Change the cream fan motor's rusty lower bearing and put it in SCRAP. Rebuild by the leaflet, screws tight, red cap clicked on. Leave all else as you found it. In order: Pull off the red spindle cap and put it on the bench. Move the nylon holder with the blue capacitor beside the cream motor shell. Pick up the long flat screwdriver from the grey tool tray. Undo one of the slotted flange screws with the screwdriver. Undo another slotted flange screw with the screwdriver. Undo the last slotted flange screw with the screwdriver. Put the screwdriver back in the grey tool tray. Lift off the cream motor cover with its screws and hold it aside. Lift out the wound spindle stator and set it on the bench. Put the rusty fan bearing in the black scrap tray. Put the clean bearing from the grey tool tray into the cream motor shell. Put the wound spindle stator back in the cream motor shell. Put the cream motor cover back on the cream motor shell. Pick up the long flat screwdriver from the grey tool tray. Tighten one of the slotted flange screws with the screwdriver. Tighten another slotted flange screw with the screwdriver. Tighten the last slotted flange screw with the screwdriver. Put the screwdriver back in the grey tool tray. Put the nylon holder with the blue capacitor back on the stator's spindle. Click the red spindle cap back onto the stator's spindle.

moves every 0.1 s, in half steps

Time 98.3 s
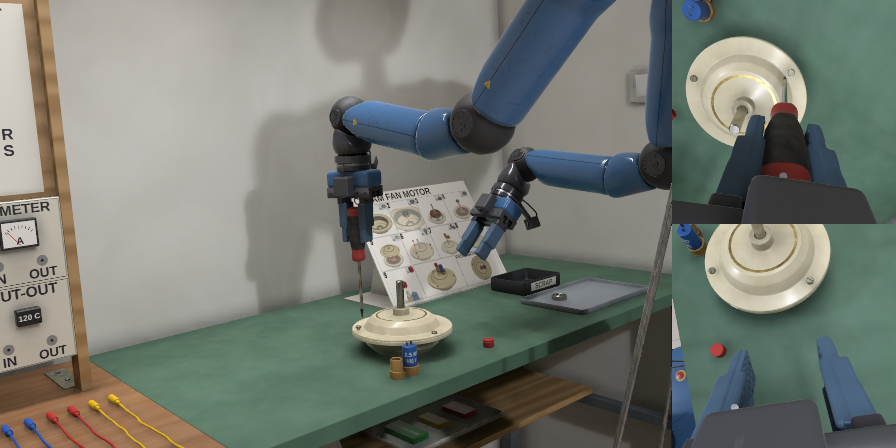C507 R564566615440574469454500589050e645521567 L506550586500600500426500567030e553498521

L535488484500610500500
L536488486500612500500
L536492486500612500500
L533498485499612498500
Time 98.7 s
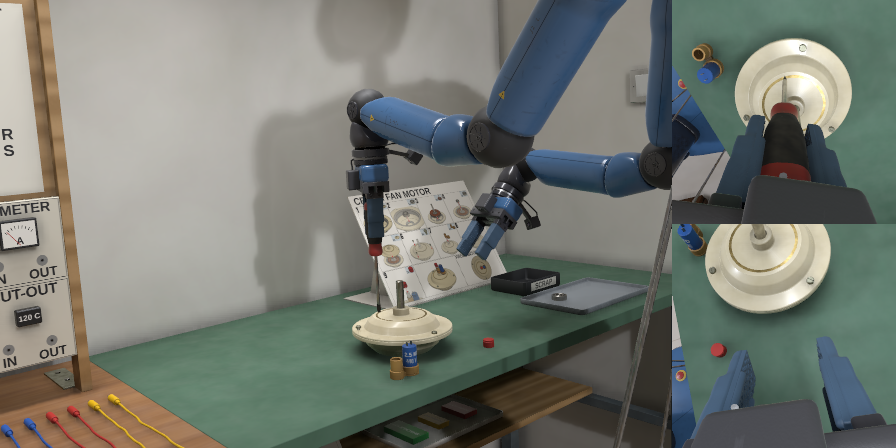C507 R564566615440574469454500589050e645521567 L514548582500600501501499600030e559503517

L535500487497612499500
L536498486500612500500
L536500486500612500500
L536500486500612500500
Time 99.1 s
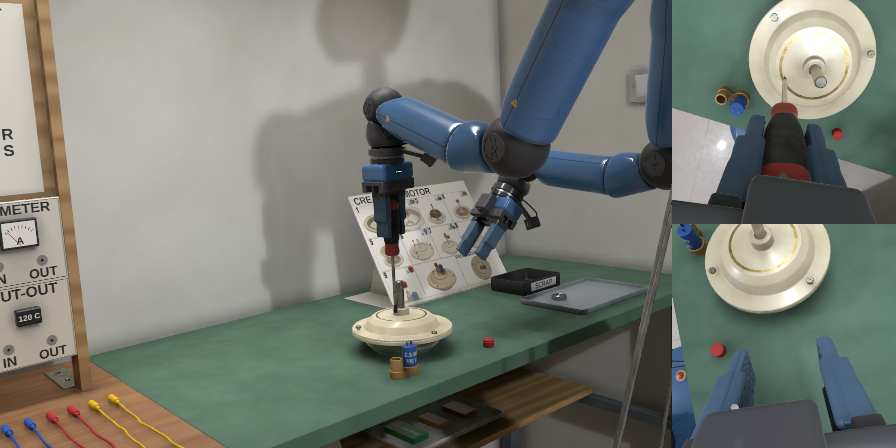C507 R564566615440574469454500589050e645521567 L522548579500600500576500565030e563507513

L536500486500612500500
L536502486500612500500
L536504486500612500500
L538510485500612500500
